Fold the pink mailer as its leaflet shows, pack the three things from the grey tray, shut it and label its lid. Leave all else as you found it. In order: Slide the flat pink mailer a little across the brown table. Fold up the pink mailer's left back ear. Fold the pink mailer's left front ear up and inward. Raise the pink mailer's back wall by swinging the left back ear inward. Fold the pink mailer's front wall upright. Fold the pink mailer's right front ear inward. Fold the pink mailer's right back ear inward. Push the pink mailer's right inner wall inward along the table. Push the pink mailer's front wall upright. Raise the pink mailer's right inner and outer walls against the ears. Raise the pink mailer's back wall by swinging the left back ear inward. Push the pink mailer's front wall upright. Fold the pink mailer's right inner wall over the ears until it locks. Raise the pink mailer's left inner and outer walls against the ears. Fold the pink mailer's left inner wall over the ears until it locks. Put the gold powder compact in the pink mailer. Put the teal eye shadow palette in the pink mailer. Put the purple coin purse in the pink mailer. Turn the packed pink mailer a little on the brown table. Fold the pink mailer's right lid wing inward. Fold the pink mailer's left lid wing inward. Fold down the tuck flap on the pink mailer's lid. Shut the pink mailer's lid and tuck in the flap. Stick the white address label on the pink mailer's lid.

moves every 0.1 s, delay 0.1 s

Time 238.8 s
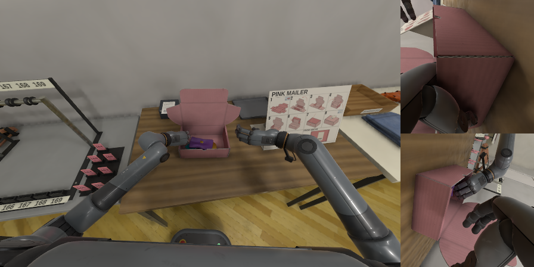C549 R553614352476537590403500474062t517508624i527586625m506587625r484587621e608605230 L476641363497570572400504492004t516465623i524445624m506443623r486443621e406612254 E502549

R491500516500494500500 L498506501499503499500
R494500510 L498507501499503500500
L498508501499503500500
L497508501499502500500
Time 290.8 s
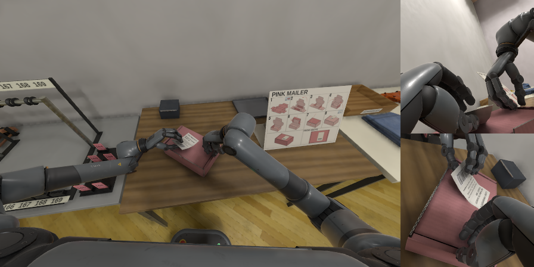C549 R513627331503599487430511570011t517533624i525561624m506560624r486561621e592609266 L477621340587548508459581458013t517468623i525438624m506438625r486439621e382572269 E502549

L499503500t500497500i500504500m500505500r500505500
L500503500t500496500m500505500
Lt500496500i500504500m500505500r500505500
L500502500t500496500i500504500m500505500r500505500
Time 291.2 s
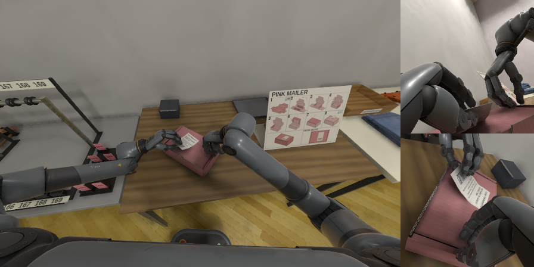C549 R513627331503599487430511570011t517533624i525561624m506560624r486561621e592609266 L476622340587548508459581458004t517464624i525442624m506444625r487444621e382573268 E502549

L499502501t500496500i500504500m500504500
Lt500496500i500505500
Lt500498499i500502500r500502500
Lt501487495i500506497m500505497r500504500
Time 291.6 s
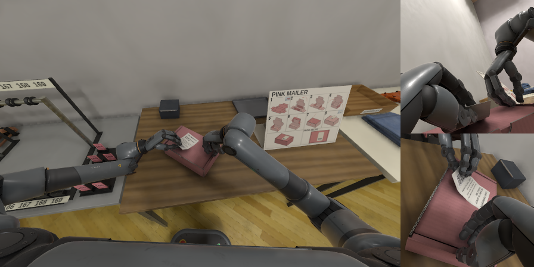C549 R513627331503599487430511570011t517533624i525561624m506560625r486561621e592609266 L476623340587548507459581458000t517461624i524445625m506447626r487448621e382573268 E502549

Lt503475488i499512494m500508495
Lt505466482i499517491m500511493
L501499502499500501500t505468483m500511494
L502494504497500503500t505470484
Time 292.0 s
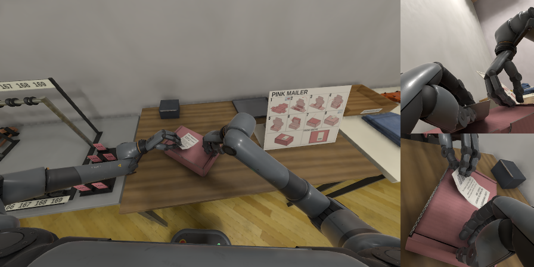C549 R513627331503599487430511570011t517533624i525561624m506561625r486561621e592609266 L476623340587548507459581458000t517458623i524446624m506447625r487452621e382573268 E502549

L505489506495500505500m500511494
L507487509493500506500
L508487510492500507500
L509488511492500509500t505471485
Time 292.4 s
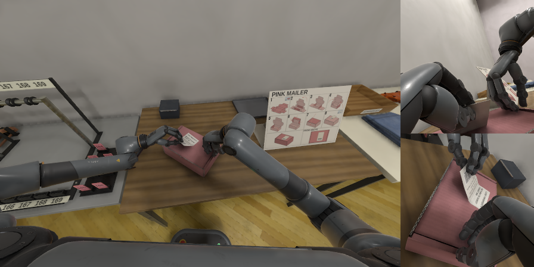C549 R513627331503599488430511570011t517533624i525561624m506561625r486561621e592609266 L478618342584555503453574451000t517458622i524446624m506447624r487452621e381569270 E502549

L509490511492500509500
L506494508494500505500
L502497504498500502500
hold
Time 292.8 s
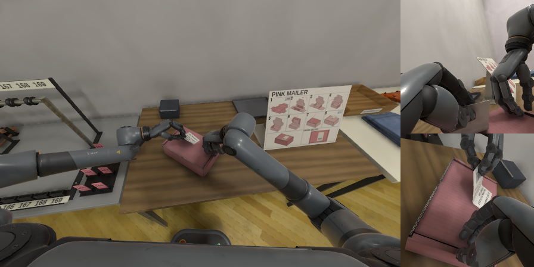C549 R513627331503599487430511570011t517533624i525561624m506560624r486561621e592609266 L481615345578563497447564445000t517458622i524447624m506447625r487452621e382563273 E502549

hold
hold
L501499501
L501497501
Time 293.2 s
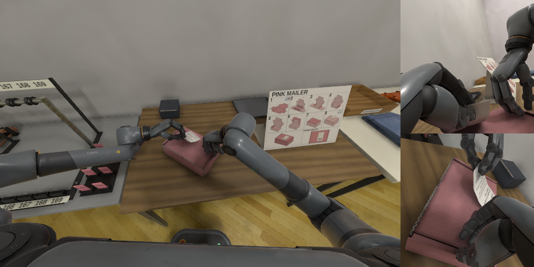C549 R513627331503599487430511570011t517533624i525561624m506560624r486561621e592609266 L481615345578563498446564445000t517458622i524447624m506447625r487452621e382563273 E502549

L501496501
L501496501
L501496501
L501496502
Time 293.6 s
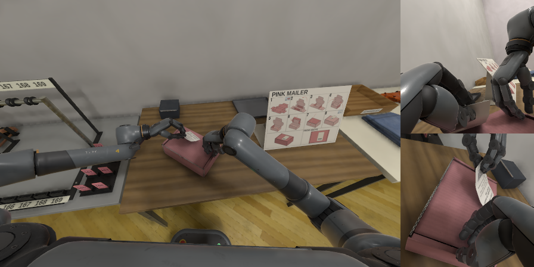C549 R513627331503599487430511570011t517533624i525561624m506560624r486561621e592609266 L481613345578563498446564445000t517458622i524447624m506447625r487452621e381562273 E502549

L501496502
L500496501
L500496501
L501496502
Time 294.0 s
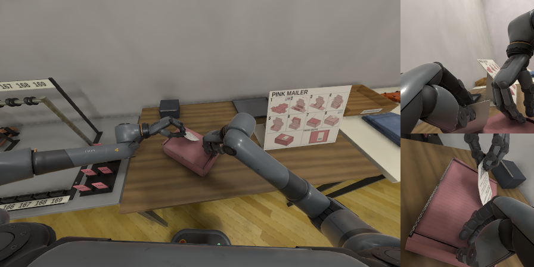C549 R513627331503599487430511570011t517533624i525561624m506560624r486561621e592609266 L481611345578563498446564445000t517458622i524447624m506447625r487452621e381561273 E502549

L501497502
hold
hold
hold
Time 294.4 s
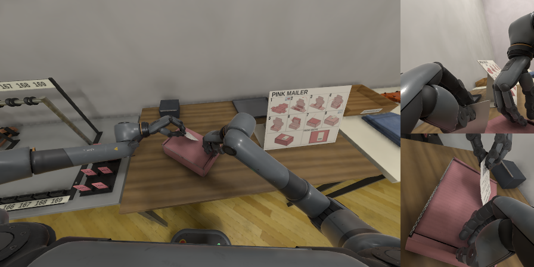C549 R513627331503599487430511570011t517533624i525561624m506560624r486561621e592609266 L482610346578563498446564445000t517458622i524447624m506447625r487452621e381560273 E502549

L501500501
L501498501501500499500
L501496501502500498500t505472486m500512494
L500496501502500498500
L500496501502500498500
